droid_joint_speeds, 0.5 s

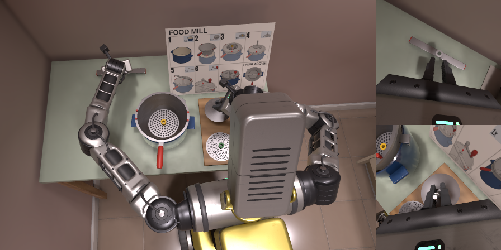R joints 51 34 -58 115 -124 79 14, 441 -43 99, 31 41 -86, 80 -60 0, 11. L joints 90 37 -106 57 -100 49 37, 677 329 94, 52 7 -85, 15 -99 1, 18. Torso joints 473. Base. Camera 3 175 1149, 34 -8 -94, -19 -98 1

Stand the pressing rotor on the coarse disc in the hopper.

[0.48, -0.63, -0.01, -0.21, 0.05, 0.46, 0.48, 1.00, 0.00, 0.00, 0.00, 0.00, 0.00, 0.00, 0.00, 0.83, 0.001, 0.000, 0.000, 0.000]
